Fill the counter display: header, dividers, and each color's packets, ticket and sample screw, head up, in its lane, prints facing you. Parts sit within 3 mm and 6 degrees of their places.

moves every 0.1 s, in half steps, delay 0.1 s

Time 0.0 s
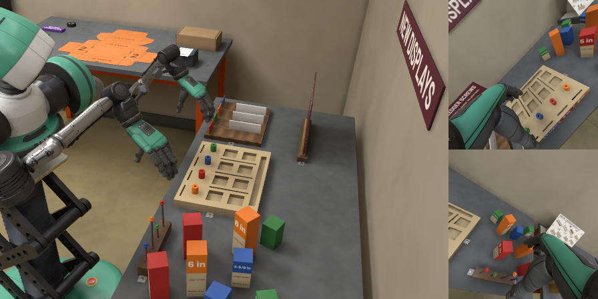C535 R459688491500600500590500456096t515488623i521606624m504606625r487607622l472604602e387660435 L478702587500600500410500544096t515512623i521394624m504394625r487393622l472396602e409713633

hold
R500494500 L500494500
R497482501e493474501 L497482501e498486499
R497466501e487452505 L497468501e496470498
R497452501499500497500e484438505 L497454501499500497500e496456500
R497448501e485440508 L497446501e499450502
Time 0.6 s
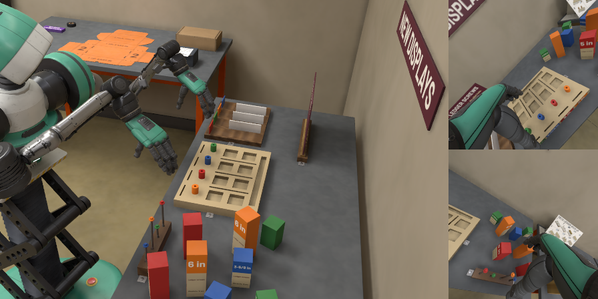C535 R459683491500600500590500456096t515488623i521606624m504606625r487607622l472604602e385654435 L478697587500600500410500544096t515512623i521394624m504394625r487393622l472396602e409710633

R497446501e487440509 L499446502e501448503
R500452500e488446507 L500454500e499450502
R501464498e490454506 L501464498e496458500
R500462500e490454506 L501460498e497456501
R500462500e490454506 L500462500e496458500
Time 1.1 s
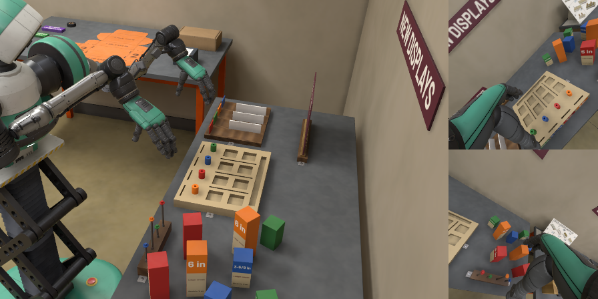C535 R458670491501600499590499456096t515488623i521606624m504606625r487607622l472604602e382639437 L478684587501600499410501544096t515512623i521394624m504394625r487393622l472396602e409697633

R500460500e492454507 L500462500e496456500
R500460500e493454505 L500460500e496456500
R500460500e493452505 L500458500e497454501
R501464498e493454505 L500462500e497456501
R501466498e493456505 L500466500502500501500e497460501
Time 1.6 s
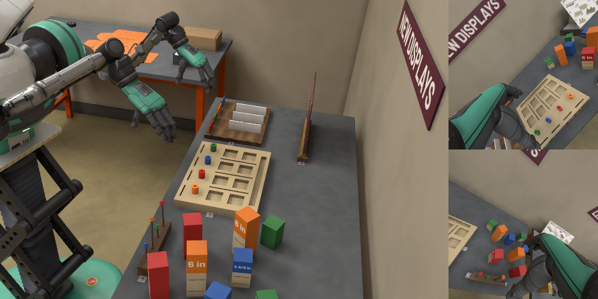C535 R458659491501600499590499456096t515488623i521606624m504606625r487607622l472604602e379627439 L478673587501600499410501544096t515512623i521394624m504394625r487393622l472396602e408685634

R501476498502500501500e496462504 L500474500e495466497
Re497476501 L501488498e493480496
hold
R500502500 L500502500499500502500
hold
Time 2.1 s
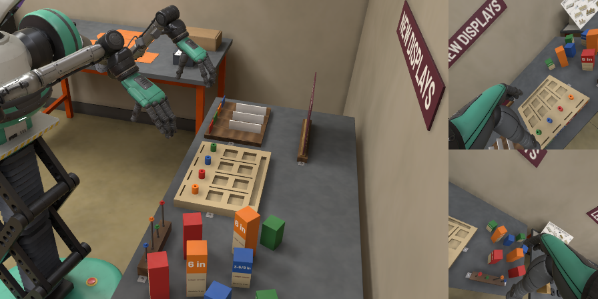C535 R459656491500600500590500456096t515488623i521606624m504606625r487607622l472604602e378619439 L478669587500600500410500544096t515512623i521394624m504394625r487393622l472396602e406678633

hold
hold
B502503501
B505511504
B510520508
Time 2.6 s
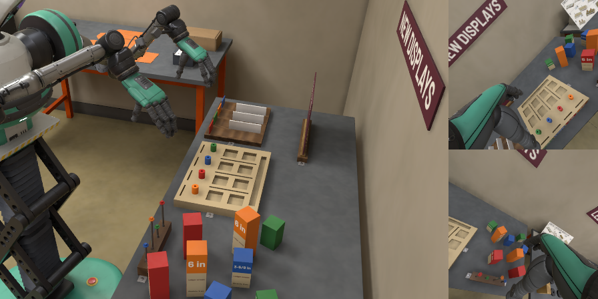C535 R459655491501600500590500456096t515488623i521606624m504606625r487607622l472604602e379619440 L478669588500600500410500544096t515512623i521394624m504394625r487393622l472396602e407678634

B514529511
B518538514
B522545517
B525551519
B527555521
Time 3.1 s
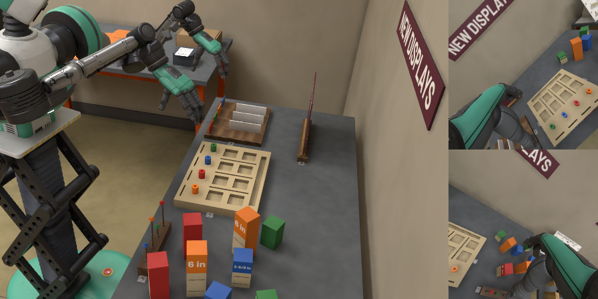C535 R478655511501600500592500461096t515488623i521606624m504606625r487607622l472604602e397619453 L492669608500600500408500539096t515512623i521394624m504394625r487393622l472396602e417678648

B528559522
B529561523
B529563524
B529562524
R499498502 B528560523
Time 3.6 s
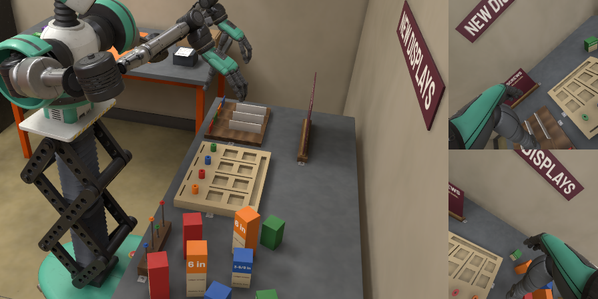C535 R507655546500600500595500469096t515488623i521606624m504606625r487607622l472604602e431619481 L513669644500600500405500531096t515512623i521394624m504394625r487393622l472396602e434678676

B527556521
B525551519
R496498496500500500500 B522545517
B518538515
B515530512
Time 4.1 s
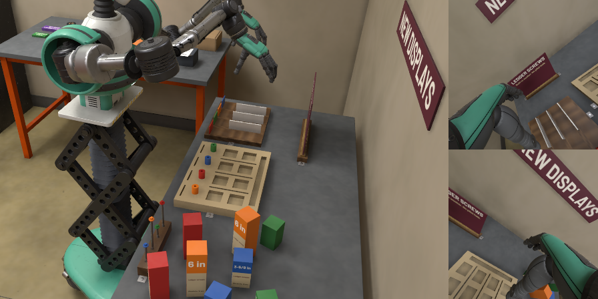C535 R530656578500600500597500476096t515488623i521606624m504606625r487607622l472604602e459619508 L529670676500600499403500524096t515512623i521394624m504394625r487393622l472396602e448678704

B511521508
B506513504
hold
R495496493
hold
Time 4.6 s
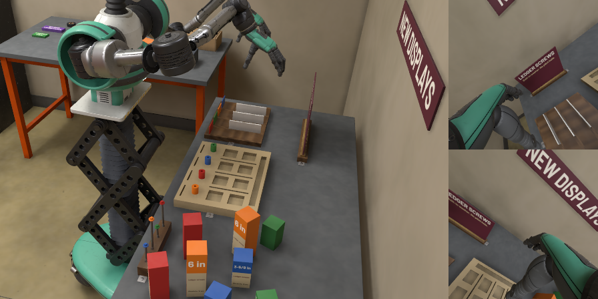C535 R536655588500600500598500478096t515488623i521606624m504606625r487607622l472604602e469619519 L533669686500600499402500522096t515512623i521394624m504394625r487393622l472396602e452678714

hold
hold
hold
hold
hold
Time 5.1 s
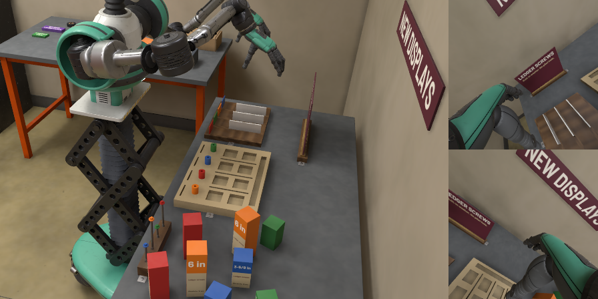C535 R536655587500600500598500478096t515488623i521606624m504606625r487607622l472604602e469619518 L532669685500600500402500522096t515512623i521394624m504394625r487393622l472396602e452678713

hold
R498500499
R499504506504498502500
R496512516509496504500
R491520527515494510500
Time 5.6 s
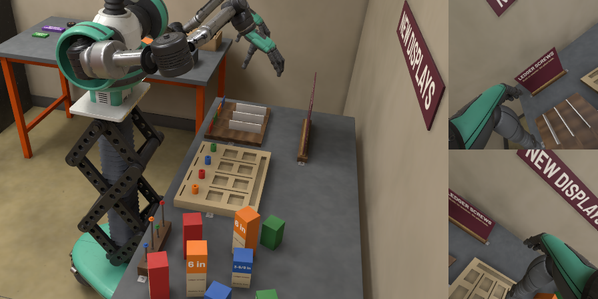C535 R535656588499600502598501479096t515488623i521606624m504606625r487607622l472604602e469619518 L532669685500600500402500522096t515512623i521394624m504394625r487393622l472396602e452678714

R484528537524492514500e503520495
R478534549533492519500e502524492
R473536560542490523500e503534490
R469532572552490526500e504546491
R463524580559494529500e503554490
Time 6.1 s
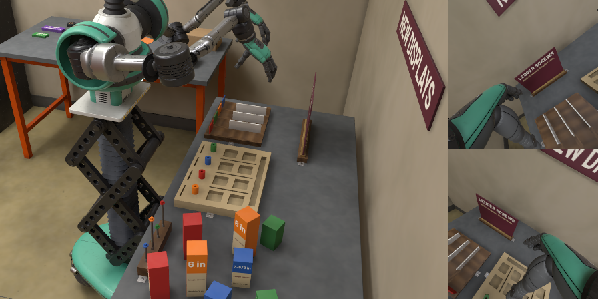C535 R529664602482594529597521490096t515488623i521606624m504606625r487607622l472604602e470625517 L532669685500600500402500522096t515512623i521394624m504394625r487393622l472396602e452678714

R461514583566496533500e501560489
R461496583575500537500e497564487
R465480579582506543500e495572488
R477456569590514549500e489578490
R493430550599522558500e483584489
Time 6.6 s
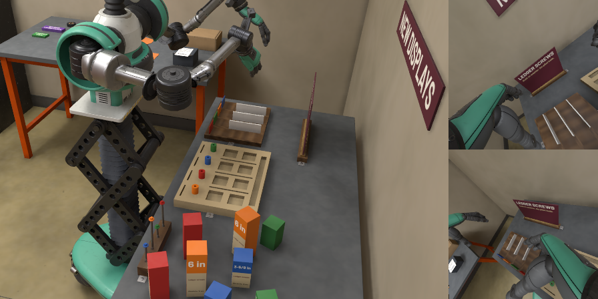C535 R519662626458546579585551515096t515488623i521606624m504606625r487607622l472604602e470641515 L532669685500600500402500522096t515512623i521394624m504394625r487393622l472396602e452678714

R508398524604528569500e476590490
R522374486607530582500e469594491
R537358443610528593500e462594492
R554362395612524598500e454592493
R572384350615518601500e446592496
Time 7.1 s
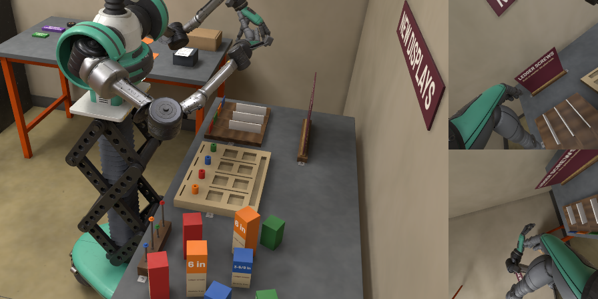C535 R525628624489438578549565558096t515488623i521606624m504606625r487607622l472604602e463664513 L532669685500600500402500522096t515512623i521394624m504394625r487393622l472396602e452678714

R585420310619514603500e437590500
R588468276621512602500
R579516260620508600500
R561562260620504595500
R536600270619504588500
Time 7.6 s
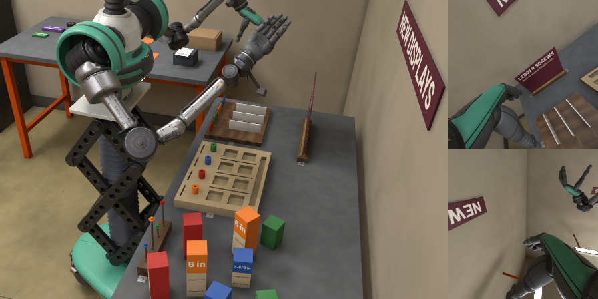C535 R549617566569428489520504598096t515488623i521606624m504606625r487607622l472604602e446685511 L532669685500600500402500522096t515512623i521394624m504394625r487393622l472396602e452678713

R508628290616502582500e408562510
R480642316611500573500e406556514
R455644344605502568500e404544513
R434640363596506563500e406532509
R418632372581510558500e407518503
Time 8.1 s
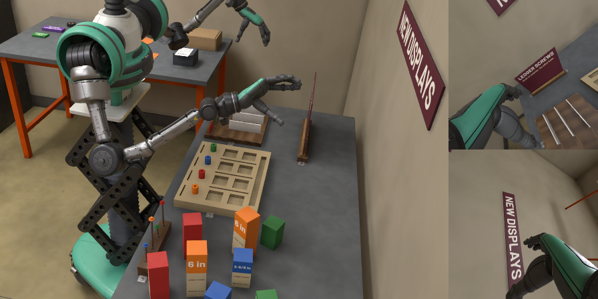C535 R546655516589521460543436563096t515488623i521606624m504606625r487607622l472604602e422699511 L532669685500600500402500522096t515512623i521394624m504394625r487393622l472396602e452678713

R406626380564514556500e411508494
R399608388551516554500e419496487
R396592399544516551500e427488484
R393570414538516545500
R396554431531514542500
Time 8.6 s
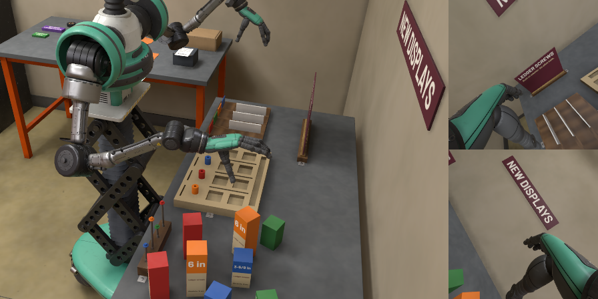C535 R520686487561576477579443522096t515488623i521606624m504606625r487607622l472604602e399700508 L532669685500600500402500522096t515512623i521394624m504394625r487393622l472396602e452678713

R401538447526512537500
R409524457524510532500e453476481
R420514467520508528500e460476482
R434508476517506524500e468476484
R445504484513506520500e473480487
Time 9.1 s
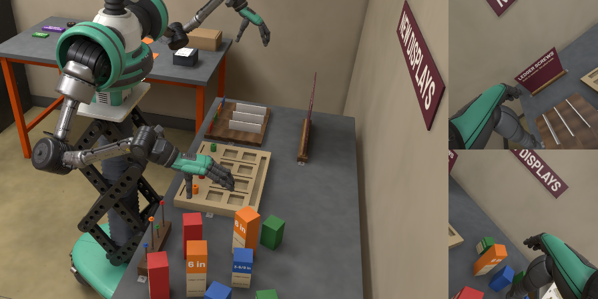C535 R495695476535593492594465503096t515488623i521606624m504606625r487607622l472604602e385694505 L532669685500600500402500522096t515512623i521394624m504394625r487393622l472396602e452678714

R457500488510504516500e478484489
R468500493508504511500e486488493
R480498495505502507500
hold
hold
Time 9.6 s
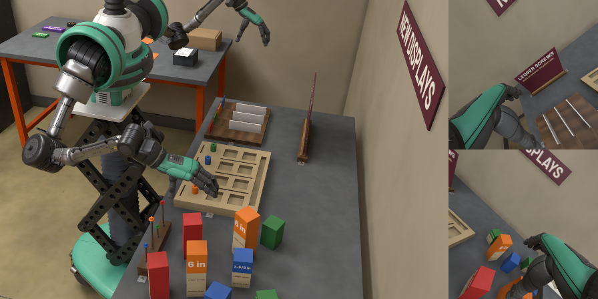C535 R485696474525597499597475498096t515488623i521606624m504606625r487607622l472604602e380690503 L532669685500600500402500522096t515512623i521394624m504394625r487393622l472396602e452678714

hold
L522504486500502500500t500497501i500503501m500504500r500504500l500503502
L546508474500506500500t500491501i500509501m500509500r500510500l500507504
L570510461500512500500t500488501i500511501m500512500r500512500l500509505
L586514453500518500500t500488500i500512500m500512500r500512500l501509504
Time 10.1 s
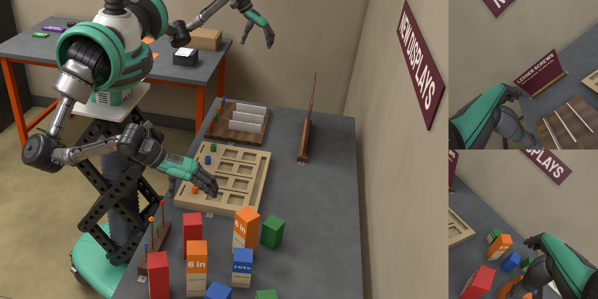C535 R485696474524597499597475498096t515488623i521606624m504606625r487607622l472604602e380690502 L538670681499600500403499525091t515506624i521401626m504400625r488400622l472400605e455675714

R500500500 L593516448501520498500t500489500i500511500m500512500r500512500l501510504e569480469
L594516446499520497500t500488500i500511500m500512500r500512500l500509502e575492452
L595514444499518497500t500486500i500511500m500512500r500512500l500511501e576496442
L594516446499516497500t500499500i500502500m500503500r500505500l500505500
L595518444499510497500t500491500i500504500m500502500r500504500l500505500
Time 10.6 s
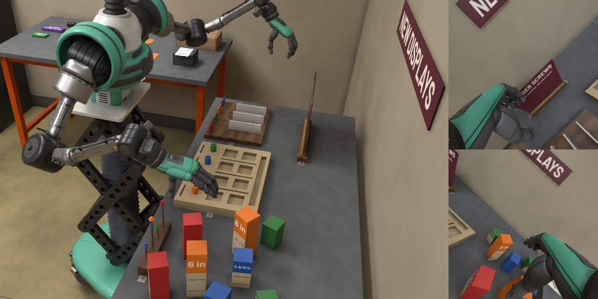C535 R485696474524597499597476498096t515488623i521606624m504606625r487607622l472604602e380690502 L563674667499600500409499541054t515487624i521418626m504419625r488419622l473417609e473670705

L594520446t499500500m500502500r500502500l500502500
L594524446t500497500i500505500m500505500r500504500l500504500
L592528450t500499500i500501500m500501500
L586540453t501483497i500508499m500504499
L576550459t500499500i500502500m500502500
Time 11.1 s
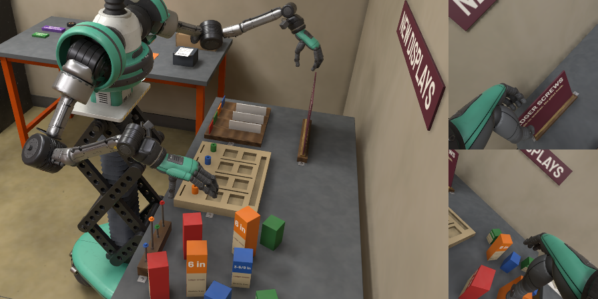C535 R485696474524597499597476498096t515488623i521606624m504606625r487607622l472604602e380690502 L588681654499600500410499544048t515484625i521422626m504421625r488423622l473421609e490664685

L548554475t500493499i500506499m500504499
L521548488t500507501i500498500m500500501
L505530498
hold
L500500500
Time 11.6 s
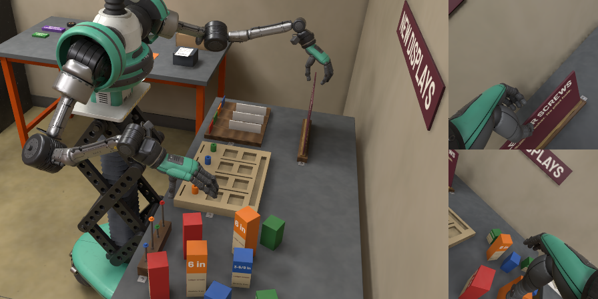C535 R485696474524597499597476498096t515488623i521606624m504606625r487607622l472604602e380690502 L596691649500600500410500544043t515482624i521424625m504423626r488423622l472421609e495662675

hold
L501502498t500497500i500502500m500504499r500503500l500503500
L500510491500502500500t500495500i500504500m500506499r500505500l500505500
L500522487t500495500i500504500r500505500l500505500
L499532488499502502500t500495500i500504500m500505500r500505500l500505500
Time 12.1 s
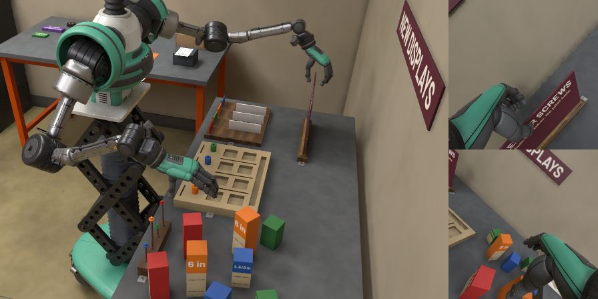C535 R485696474524597499597476498096t515488623i521606624m504606625r487607622l472604602e380690502 L596693648500600500411500545037t515479624i521427625m504428625r488427622l472425609e495662675

L500538496t500496500i500504500m500504500r500505500l500505500
L500540500t500496500i500504500m500504500r500505500l500505500
L499540502t500496500i500504500m500504500r500505500l500505500
L500540500t500496500i500504500m500504500r500505500l500505500
L500540500t500496500i500504500m500504500r500505500l500505500
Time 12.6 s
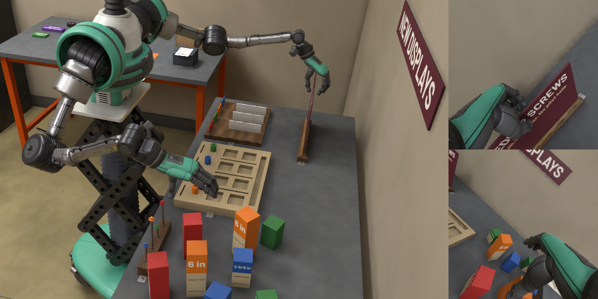C535 R485696474524597499597476498096t515488623i521606624m504606625r487607622l472604602e380690502 L596703647499600499411500545025t515473624i521433625m504434625r488434622l472432609e494665673

L500540500t500496500i500504500m500504500r500505500l500505500
L500540500t500496500i500504500m500504500r500505500l500505500
L500540500t499496500i500504500m500504500r500505500l500505500
L497538501t499495500i500504500m500504500r500505500l500505500
L498530499t500495500i500504500m500504500r500505500l500505500
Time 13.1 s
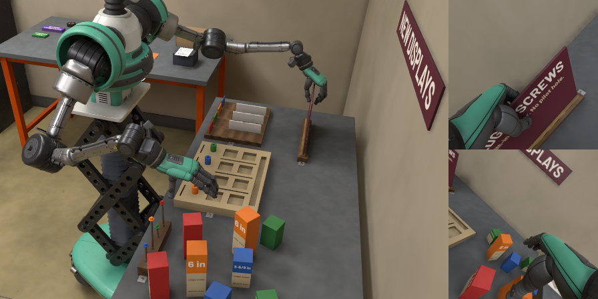C535 R485696474524597499597476498096t515488623i521606624m504606625r487607622l472604602e380690502 L596714647499600499411500545013t515468624i521439625m504440625r488442622l472440609e493668671

L500522500t500495500i500504500m500504500r500505500l500506500
L500510500t500495500i500504500m500505500r500505500
Lt500495500i500505500m500505500
Lt500500499i500505500m500505500
Lt501492497i500503498m500500499
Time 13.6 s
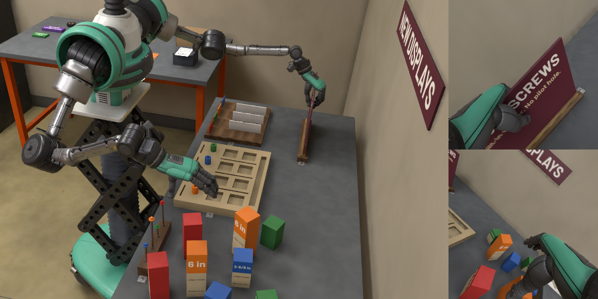C535 R485696474525597499597475498096t515488623i521606624m504606625r487607622l472604602e380690502 L596718647499600499411500545003t515463625i521444626m504447625r488449622l472447609e493669671

L502500501t502478491i499510496m500503498
L502482501t504465484i499515493m500506496
L497460496t504465482i499518492m501508496
L485438477i499520491m501509495r500501500l500501500
L469430454l500502500
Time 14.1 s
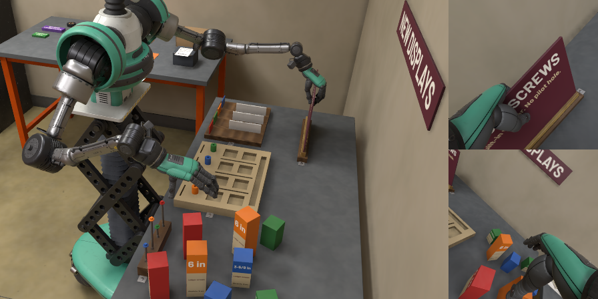C535 R485696474524597499597476498096t515488623i521606624m504606625r487607622l472604602e380690502 L596713646499600500411499545000t517459624i523444626m504447625r488449622l472447609e493669672

L453442432m500510495r501506497
L444460419t503468483i502520491
L439474412500500500500
L440478410e486522497
L437482411t499468483
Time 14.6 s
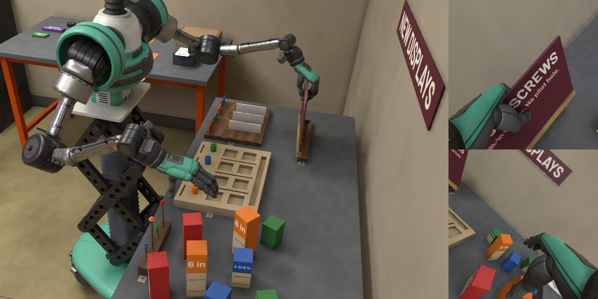C535 R485696474524597499597476498096t515488623i521606624m504606625r487607622l472604602e380690502 L582701627500600500411500545000t519459624i521444625m504448624r488452620l472449609e489676674

L436484413
L433486414
L433488414
L433488414
L433490415500500500500
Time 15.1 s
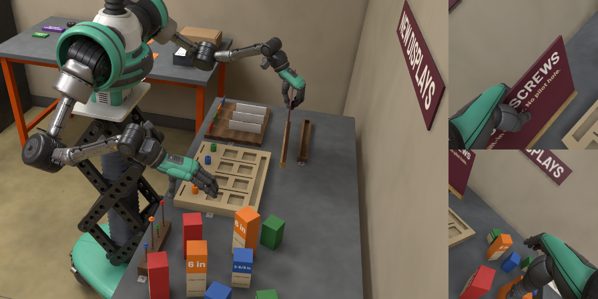C535 R485696474524597499597476498096t515488623i521606624m504606625r487607622l472604602e380690502 L564698603500600500411500545000t519459624i522444625m504448624r488452620l472449609e486681670

L429492418499500493500t497468483m501508496
L427494417500500487500
L425496416497502483500
L426504419496502480500
L430522425497500479500
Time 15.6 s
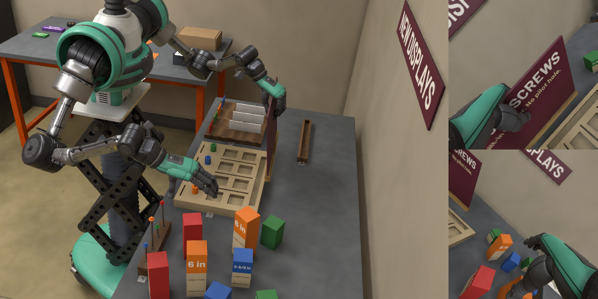C535 R485696474524597499597476498096t515488623i521606624m504606625r487607622l472604602e380690502 L545696581511599498411510545000t519459624i522444625m505448624r488452620l472449609e483687662

L437538433498500481500
L459546457497502487500t496468483
L482544482499502493500e484514505
L496530498e493506510
Le498502504
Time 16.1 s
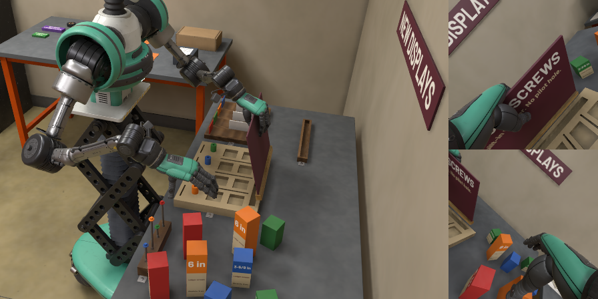C535 R485696474524597499597476498096t515488623i521606624m504606625r487607622l472604602e380690502 L535706569523597497414522545000t518459624i522444625m505448624r488452620l472449609e476694658

Lt495468483r501503498
hold
hold
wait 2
L502496501
Lt494468483r500503499
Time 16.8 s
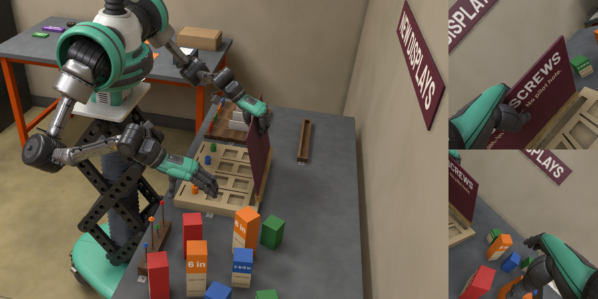C535 R485696474524597499597476498096t515488623i521606624m504606625r487607622l472604602e380690502 L535707569523597496414522545000t518459624i522444625m505448624r489452620l472449609e476694659

hold
hold
L493500501501500507500
L488502501502500514500t494468483r501505498
L493502501501500512500
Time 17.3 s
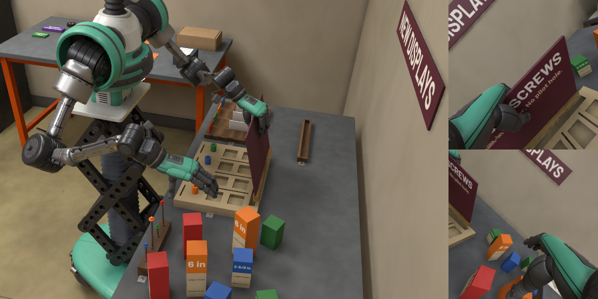C535 R485696474524597499597476498096t515488623i521606624m504606625r487607622l472604602e380690502 L534707569519598497413519545000t517459624i522445625m505448624r488451621l472449609e476694658

L497500501
hold
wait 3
L500500500t493468483
hold
hold
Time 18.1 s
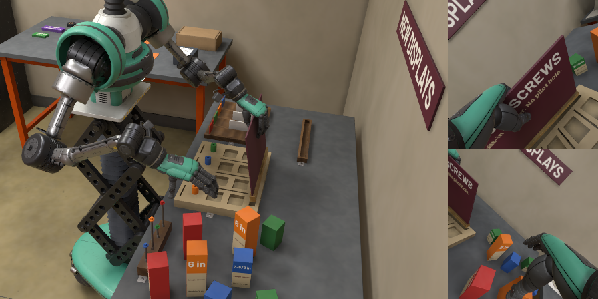C535 R485696474524597499597476498096t515488623i521606624m504606625r487607622l472604602e380690502 L533708569516599497412515545000t517460624i522445625m505448624r488452621l472449609e476694658

L499498502
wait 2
L500502500t492468483r501505497
L499508502500498500500
L499512502
L499510502
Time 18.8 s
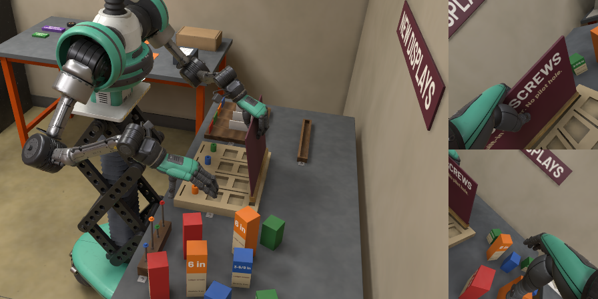C535 R485696474524597499597476498096t515488623i521606624m504606625r487607622l472604602e380690502 L533709570516599497412515545000t517460624i522445625m505448624r489452620l472449609e476694658

L500508500
L498508499
L495506497
L492502494500502500500
L492498494
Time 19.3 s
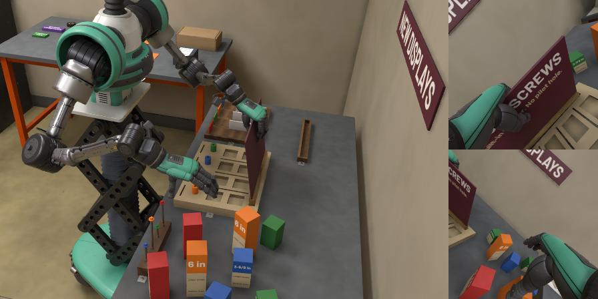C535 R485696474524597499597476498096t515488623i521606624m504606625r487607622l472604602e380690502 L533711570516599498412515544000t517460624i522445625m505448624r489452620l472449609e475695658

L494498495500502500500
L501500498500500504500
L508502502498498508500
L513502502497498510500
L513500500500500509500e513488495
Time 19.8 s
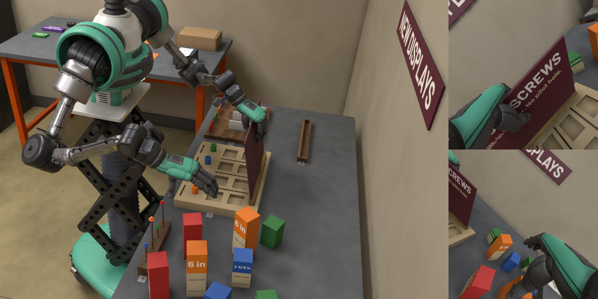C535 R485696474524597499597476498096t515488623i521606624m504606625r487607622l472604602e380690502 L532712569513599497411513545000t517460624i522445625m505448624r489452620l472449609e475695657

L512498499503500508500e519482494
L513496497503498508500e519482494
L513498497500498509500e517484493
L512498499500500509500e516484495
L512498499501500507500e514486494
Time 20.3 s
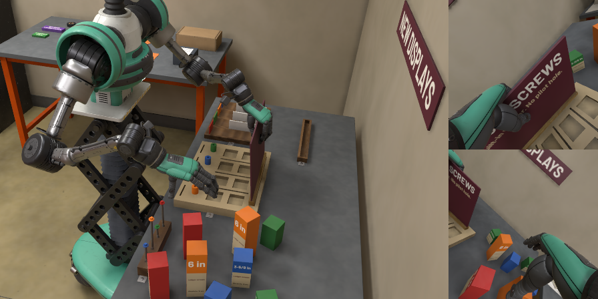C535 R485696474524597499597476498096t515488623i521606624m504606625r487607622l472604602e380690503 L536712568505600498410505544000t517460624i522445625m505448624r489452620l472449609e479691655

L512500499501500507500
L512502499501500507500
L510502498502500505500
L506506501
L504508502
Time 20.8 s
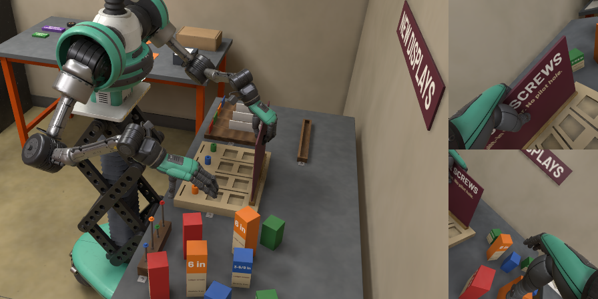C535 R485696474524597499597476498096t515488623i521606624m504606625r487607622l472604602e380690503 L539713568498600500410499544000t517460624i522445625m505448624r489452620l472449609e482688653

L505508503
L504506502
L502502501
L500502500
hold
hold
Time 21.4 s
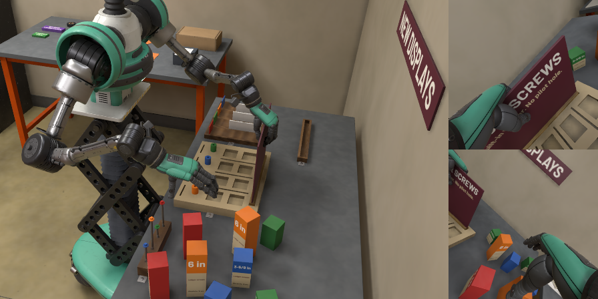C535 R485696474525597499597475498096t515488623i521606624m504606625r487607622l472604602e380690503 L540715568498600500410499544000t517460624i522445625m505448624r489452620l472449609e481689653

Lt497479491i498513494m500505498r500503498
Lt498495498i499503499m500501499r500501500
L500500500t500501500i500499500m500499500r500499500l500499500
Lt499501500i501498500m500498500r500498500l500498500
Lt499501500i501498500m500498500r500498500l500497500
Lt499502500i501498500m500497500r500497500l500497500
Lt499501500i500499500m500499500r500497500l500497500
L499486502t499506500i500495500m500493501r500489501l500491500
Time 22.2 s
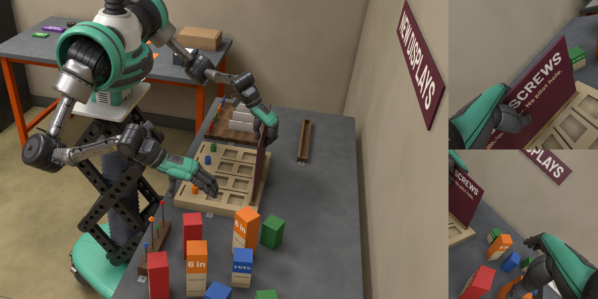C535 R485696474524597499597476498096t515488623i521606624m504606625r487607622l472604602e380690503 L540715568498600500410498544005t517463625i522442625m505445624r488449620l472446609e481689653

L499466502t499511500i499490500m499488501r500489500l500488500
L500438500t499510500i499491500r499486501
L501416498t499507500m499493500l500491500
L501400503500504500500e538452501
L496396512501508498500r500498500e543444512
